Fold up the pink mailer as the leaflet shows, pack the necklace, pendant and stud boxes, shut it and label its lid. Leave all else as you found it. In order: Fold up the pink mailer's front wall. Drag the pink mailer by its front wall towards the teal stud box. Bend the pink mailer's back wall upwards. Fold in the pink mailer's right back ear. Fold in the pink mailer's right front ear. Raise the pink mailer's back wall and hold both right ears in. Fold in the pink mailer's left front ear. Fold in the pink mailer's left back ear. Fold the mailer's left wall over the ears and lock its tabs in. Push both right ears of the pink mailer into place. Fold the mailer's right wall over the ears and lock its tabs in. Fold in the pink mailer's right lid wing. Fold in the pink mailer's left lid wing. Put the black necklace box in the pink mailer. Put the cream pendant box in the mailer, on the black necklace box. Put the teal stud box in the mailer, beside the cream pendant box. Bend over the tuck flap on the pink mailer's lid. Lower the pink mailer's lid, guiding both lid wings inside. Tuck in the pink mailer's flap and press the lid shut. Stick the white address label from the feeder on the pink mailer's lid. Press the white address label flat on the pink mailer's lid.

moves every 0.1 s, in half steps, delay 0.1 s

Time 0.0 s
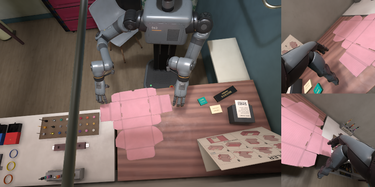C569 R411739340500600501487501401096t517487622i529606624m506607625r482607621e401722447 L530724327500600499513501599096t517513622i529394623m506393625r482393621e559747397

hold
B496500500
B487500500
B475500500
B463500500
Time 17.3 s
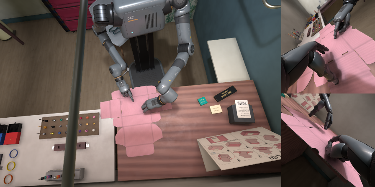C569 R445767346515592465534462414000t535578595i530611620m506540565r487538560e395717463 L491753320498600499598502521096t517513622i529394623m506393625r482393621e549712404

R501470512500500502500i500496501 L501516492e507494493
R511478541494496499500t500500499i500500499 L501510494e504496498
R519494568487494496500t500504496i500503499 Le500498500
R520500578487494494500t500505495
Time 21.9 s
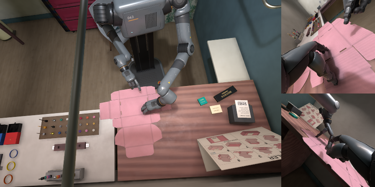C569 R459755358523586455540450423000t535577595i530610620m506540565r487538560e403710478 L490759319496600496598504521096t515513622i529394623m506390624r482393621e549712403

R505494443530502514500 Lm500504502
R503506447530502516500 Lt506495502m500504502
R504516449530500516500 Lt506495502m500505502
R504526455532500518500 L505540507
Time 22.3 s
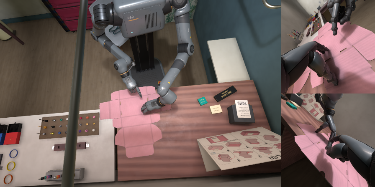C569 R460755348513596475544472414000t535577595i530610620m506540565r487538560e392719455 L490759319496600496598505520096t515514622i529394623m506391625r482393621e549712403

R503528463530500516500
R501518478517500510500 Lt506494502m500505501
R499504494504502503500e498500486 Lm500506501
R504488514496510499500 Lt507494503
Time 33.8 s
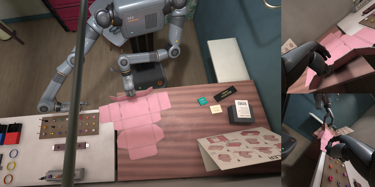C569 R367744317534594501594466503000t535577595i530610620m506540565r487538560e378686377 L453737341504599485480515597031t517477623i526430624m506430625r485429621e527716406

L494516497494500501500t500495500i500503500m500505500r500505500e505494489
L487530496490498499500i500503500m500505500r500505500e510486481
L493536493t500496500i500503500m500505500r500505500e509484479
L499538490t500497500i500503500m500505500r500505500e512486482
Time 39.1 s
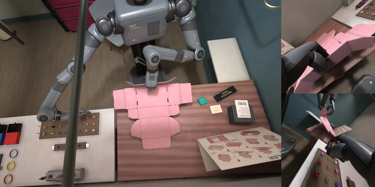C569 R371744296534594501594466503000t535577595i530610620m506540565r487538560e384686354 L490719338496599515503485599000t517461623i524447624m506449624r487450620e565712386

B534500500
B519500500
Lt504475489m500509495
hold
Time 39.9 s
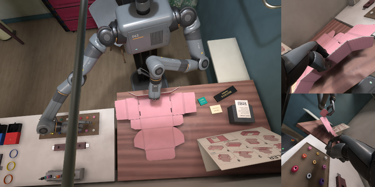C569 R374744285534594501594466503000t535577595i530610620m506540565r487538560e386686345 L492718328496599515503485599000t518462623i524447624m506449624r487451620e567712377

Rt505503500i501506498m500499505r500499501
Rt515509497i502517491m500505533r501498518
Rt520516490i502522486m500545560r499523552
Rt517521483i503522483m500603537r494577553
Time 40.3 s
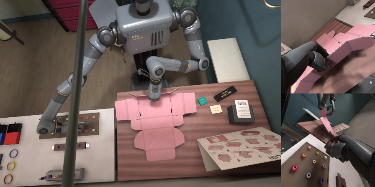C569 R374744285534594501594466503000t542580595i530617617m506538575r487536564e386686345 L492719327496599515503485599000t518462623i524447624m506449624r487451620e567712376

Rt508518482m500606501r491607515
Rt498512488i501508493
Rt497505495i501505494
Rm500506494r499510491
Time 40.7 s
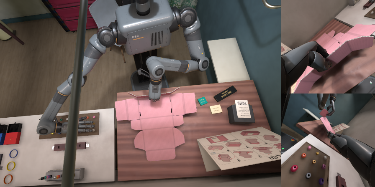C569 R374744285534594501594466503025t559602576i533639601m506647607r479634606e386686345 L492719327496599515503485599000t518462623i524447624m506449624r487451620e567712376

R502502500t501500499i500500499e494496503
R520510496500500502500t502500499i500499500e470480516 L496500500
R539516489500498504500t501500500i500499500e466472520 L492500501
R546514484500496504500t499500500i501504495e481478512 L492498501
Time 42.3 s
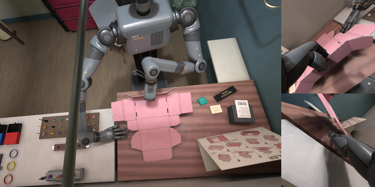C569 R425769275525597508596474511027t558603574i533640600m506653601r478644597e393690341 L486719327496599515503485599000t518462623i524447624m506449624r487451620e562712373

R592512513501500492500
R590508511501500492500
R586506509501500492500i500504495
R582506510501500492500
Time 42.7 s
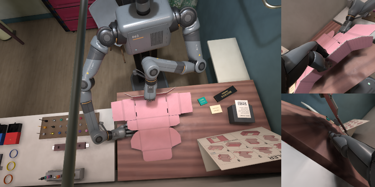C569 R445772279531595510594468511027t558603574i533640600m506653601r478644597e395693341 L486719327496599515503485599000t518462623i524447624m506449624r487451620e562712373

R580506508499502492500i500499500r500501499
R582506508499502492500i500499500r500499500
R565504508501500494500i500502497r500499500 Lt503475489i499514493r500501500
R533502504i500504495
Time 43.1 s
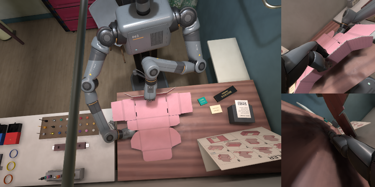C569 R463774280537592510592462510027t558603574i533639601m506653601r478645597e400697340 L486719327496599515503485599000t518462623i524447624m506449624r487451620e562712373

Ri501504494
Ri501504494
Ri500500499
hold
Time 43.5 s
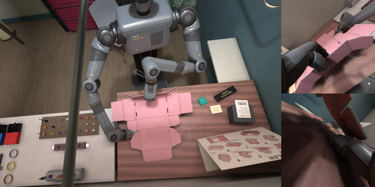C569 R468774281538592511592461510028t558603574i533641599m506653601r478644597e402698340 L486719327496599515503485599000t518461623i524447624m506449624r487451621e562712373

Ri500499500
R500498504i500504495
hold
Ri501505493
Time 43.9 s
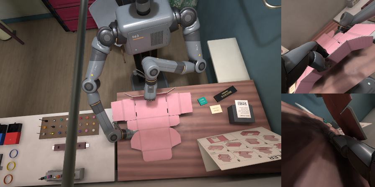C569 R468774281538592511592461510027t558603574i533639601m506653601r478644597e401697340 L486719327496599515503485599000t518461623i524447624m506449624r487451621e562712373

R500498502i500499500
Ri500499500
R500500500
R501500496498500500500i501504494 L500510502498498500500
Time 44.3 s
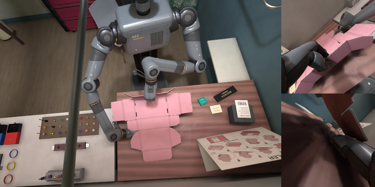C569 R468773282538592510592461510026t558603574i533639602m506653601r478644597e401697340 L486719327496599515503485599000t518461623i524447624m506449624r487451621e562712373

R502496488496500502500i501505494 L500534504496496499500
R501492480497500504500i501505493 L499550508496494497500
R501490478497500504500i500500499 L499556508496492497500t502475489r500503499
R501492478497500504500 L499558508494492499500
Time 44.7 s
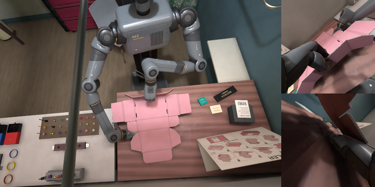C569 R468773279536593509592463511028t558603574i533641599m506653601r478644597e402697339 L486725327497599513500487599000t518462623i524447624m506449624r487450621e564713376

R503492479497500506500 L499556508494494499500
R503490479495498507500i501504495 L501556510496494497500
R503490477495498505500 L501556508494492497500
R501492478497500504500 L499556508494492497500e506506513
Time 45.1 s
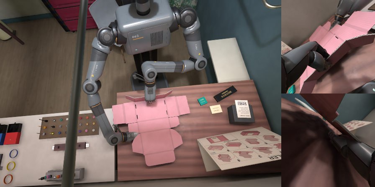C569 R468771274533594506594467513026t558603574i533638602m506653601r478644597e405695337 L486738329498600508495492600000t517462623i524448623m506449624r487451621e566716381

R501490480497500504500 L499554508496494497500
R502492484497500504500 L499544506496494497500
R501496492 L500522504
L500506502
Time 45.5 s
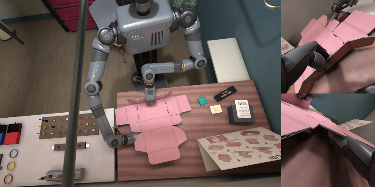C569 R469769270530595504594470513027t558603574i533640600m506653601r478644597e407694334 L486749330499600504489496599000t517462623i524448623m506449624r487451621e567718385

hold
hold
Lt501485495i499507497m500505498r500501500
Lt500499500i500501500m500501500r500501500
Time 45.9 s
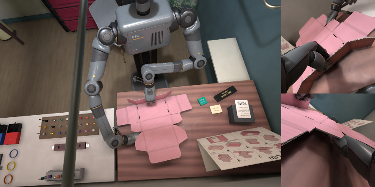C569 R469769269529596503595470514027t558603574i533640600m506653601r478644597e408694334 L486750331500600503489497599000t517462623i524448623m506449624r487451620e567718385

Lt500501500i500499500m500499500r500499500
Lt500501500i500498500m500498500r500498500
Ri500499500 Lt500501499i500498500m500497500r500497500
Ri500503496 Lt500501499i500497500m500497500r500496500
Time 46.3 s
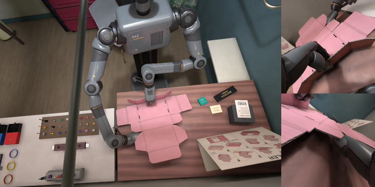C569 R469769269529596503595470513027t558603574i533640600m506653601r478644597e408694334 L486750331500600503489497599002t517465624i524446623m506448624r487451620e567718385

Lt500507499i501491500m500489500r499489500
Lt500514500i501491500m500484501r499484501
Lt500518500i501486501m500481501r498482501
Lt500517500i501484501m500481500r498482500
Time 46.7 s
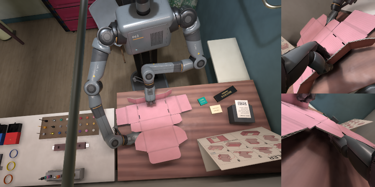C569 R469769269529596504595470513027t558603574i533640600m506653601r478644597e408694334 L486750331500600503489497599017t517472623i525439623m506437624r486440621e567718385

Lt500515500i502479501m500482500r498481500
Ri500499500 Lt500513501i502480501m500487501r499485501
Ri500503496 L502502498500498500500t500516500i502481500m500485500r498483500
L505512489500488500500t500515500i502483500m500483500r499484500
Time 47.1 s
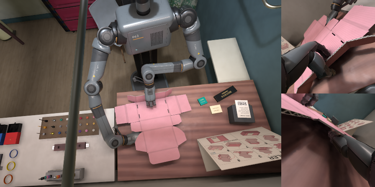C569 R469769269529596503595470514027t558603574i533639601m506653601r478644597e408694334 L486750331500600503489497599060t517492624i527416625m506415625r484417622e567718385

L506524483500482500500t500513499i501487499m500483499r498484499
L503528490500488500500t500509499i501492499m500488500
L501530496t500506498i501494498m500492499r499493499
Ri500499500 L502532500t500504499i500497499m500491499r500495500
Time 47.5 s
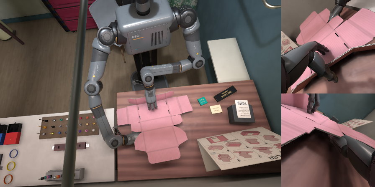C569 R468769269529596504595470513027t558603574i533640600m506653601r478644597e408694334 L487754328499600503480497598095t517509623i529397624m506399625r482398621e565719386

Ri500503496 L502534502m500491499
Rt501500500 L502530500i500498499m500492500
L502524500
hold
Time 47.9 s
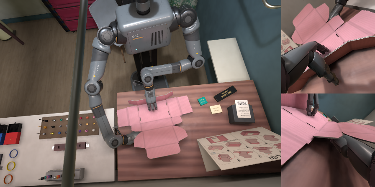C569 R468770270529596503595471513027t557603574i533639601m506653601r478644597e408694334 L486757328500600500479500598096t517513622i529397624m506395623r482393621e564720386

Ri500499500 Lm500494501
Ri500503496 L502520500m500493501
L502524500
Rt501500499 L502528500m500493501
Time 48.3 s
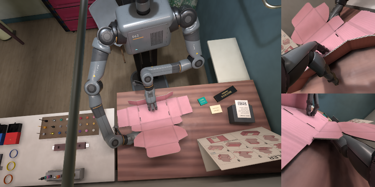C569 R468770270529596503595471513026t557603574i533639601m506653601r478644597e408694334 L486757328500600499479501598096t517513622i529398625m506393624r482393621e564720387

L504530500
L504528501
Ri500499500 L504526501m500497501
L504528501i500495498
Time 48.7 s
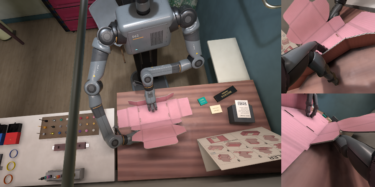C569 R468770269529596503595471513026t554604574i533640600m506653601r478644597e408694334 L486758328500600499479501598096t517513622i529398625m506390624r482393621e564720387

Ri500503496 Lm500499502
Rt505499499 Li501494498m500500502
Lm500501502
Rt506498499 L504526500i500497499m500502502
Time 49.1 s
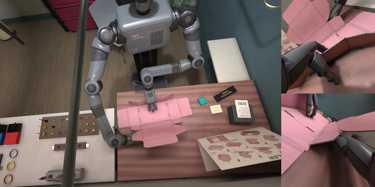C569 R468770270529596503595471513025t554604574i533639601m506653601r478644597e408694334 L486759328500600498479502598096t517513622i529396624m506389624r482393621e564720387

R504496500t507498499 L504528500
R515488494500494500500t507497500 L504530500m500503502
R527480489500490504500 L504532501i500501501m500503503
R528476495500492504500t506497500 L504534501m500504503
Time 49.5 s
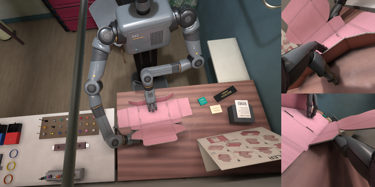C569 R469769269528596503595472515026t557604574i533640600m506653601r478644597e409693334 L486759328501600497479503598096t517513622i529393623m506390624r482393621e564720387

R521474505500494502500t505498500
R508476519 L504536501m500505503
R500480528t506499499
R494488533502498500500t505499499 Lm500506503
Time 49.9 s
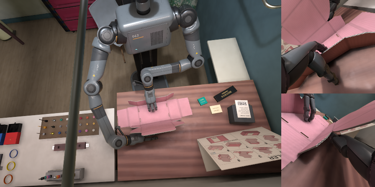C569 R473763271526597504595474519027t558603574i533640600m506653601r478644597e407690332 L486759328501600496479504598096t517513622i529394623m506390624r482393621e564720387

R494494533t506498499
R497498523 Lm500507503
Ri500499500
Ri500503496 Lm500508503
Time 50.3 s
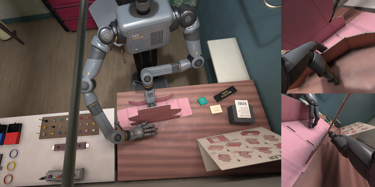C569 R472761277525597504595474519026t558604574i533640600m506653601r478644597e400688335 L486759328501600496479504598096t517513622i529394623m506390624r482393621e564720387

Rt505498500
Lm500508503
Lm500509504
Rt504498500
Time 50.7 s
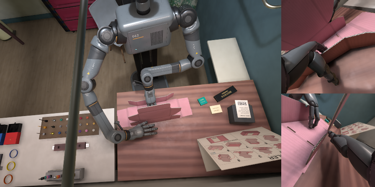C569 R472761277526597505595474519027t558603574i533640600m506653601r478644597e399688335 L486759327501600496479504598096t517513622i529394623m506391624r482393621e564720387

Ri500499500e497480492
Rt506497500i500503496e498466484 L504536501m500510504
Rt508497500e500464484
R498504498t509497500e502464484 Lm500511504
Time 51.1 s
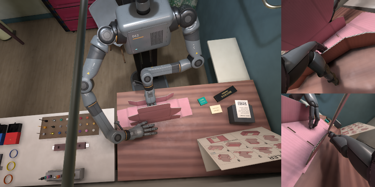C569 R473761277526596505595474519027t558602574i533639601m506653601r478644597e399684333 L486759327501600496479504598096t517513622i529394623m506391624r482393621e564720387

Rt507497499e502462486
Rt503499499e506464485
Rt501499499i500499500e508464487
R498504496t501500500i500503496e512462484
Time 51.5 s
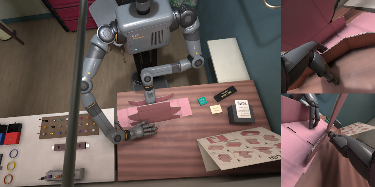C569 R473761277526597505595474519027t559602573i533639601m506653601r478644597e401674329 L486759327501600495479505598096t517513622i529394623m506392624r482393621e564720387

Re514464484 Lm500511503
Rt498501500e516464486
R500508484t497501500 Lm500512504
R504522455t498501500i500499500
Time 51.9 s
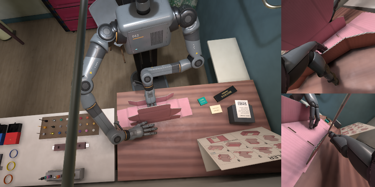C569 R473761277526597505595474519026t556604573i533640600m506653601r478644597e404669326 L486759327501600495479505598096t517513622i529394623m506392624r482393621e564720387

R509532442500500498500t499500500i500503496
R509528457501500494500t499500500
R503524475501500492500t498501501
R498522482501502492500t500500501e529536504 L503538506
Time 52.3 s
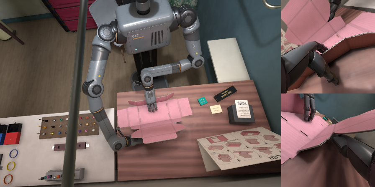C569 R474766268529596506594470519025t552605574i533640600m506653601r478644597e414678325 L486759327501600495479505598096t517513622i529394623m506392624r482393621e564720387

R496526484503502494500t499500500e537538507
R486538486505506495500t503499500i500499500e548552512 Lm500513503
R494530483503504494500t505499500e559562521
R487506479497500490500t505499500i500503496e536546518
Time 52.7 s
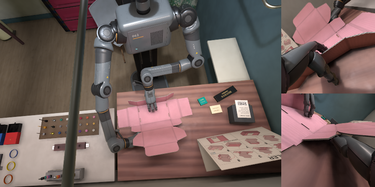C569 R472772266535593508592464515025t555604574i533638603m506653601r478644597e426691328 L486759327501600495479505598096t517513622i529394623m506392624r482393621e564720387

R458498483497504492500t503499500e493514507 Lm500513504
R424502487500510498500e467510508
R412502489500510502500t501500500e460490501
R412498487501508506500e462494505 Lm500514504
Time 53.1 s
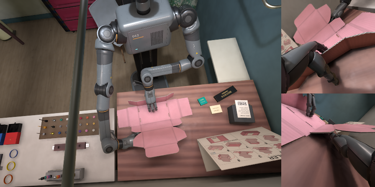C569 R458771264538592504592462512027t558603574i533640600m506653601r478644597e421693330 L486759327501600495479505598096t517513622i529394623m506392624r482393621e564720387

R415490484499506508500e462496505
R416488488499504510500t501500500e463502509
R414484489501504510500t499501500e467492506
R420484492501504510500t499500500e459470497 Lt501499500
